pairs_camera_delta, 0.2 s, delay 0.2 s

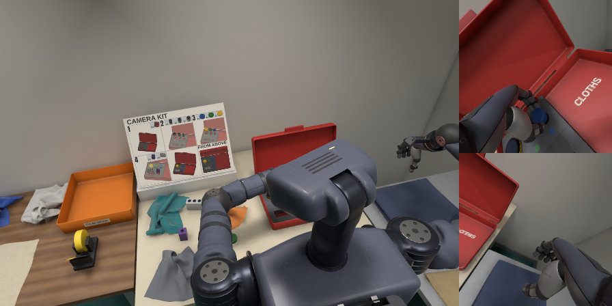R 638 32 1063, 7 76 65, -3 -64 76, 60, tips 15 10 124, 21 84 125, 4 84 125, -13 85 122, -27 86 109. L 272 138 1233, 7 75 65, -6 66 -75, 25, tips 15 -26 124, 23 -66 124, 7 -66 125, -10 -43 56, -22 -42 51. Base. Camera 977, -7 -76 -64

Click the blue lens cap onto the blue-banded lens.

R: position x=+0 y=+0 z=+1 rotation rx=-0.1 ry=-0.1 rz=-0.1 grip=+1 thumb thumb_x=+0 thumb_y=+0 thumb_z=+0 index index_x=+0 index_y=+0 index_z=+0 middle middle_x=+0 middle_y=+0 middle_z=+0 ring ring_x=+0 ring_y=+0 ring_z=+0 little little_x=+0 little_y=+0 little_z=+0 | L: position x=+0 y=+0 z=+0 rotation rx=-0.4 ry=-0.1 rz=+0.1 grip=-15 thumb thumb_x=+5 thumb_y=-30 thumb_z=-11 index index_x=-1 index_y=+13 index_z=-4 middle middle_x=-1 middle_y=+15 middle_z=-6 ring ring_x=+0 ring_y=+0 ring_z=-1 little little_x=+0 little_y=+0 little_z=+0
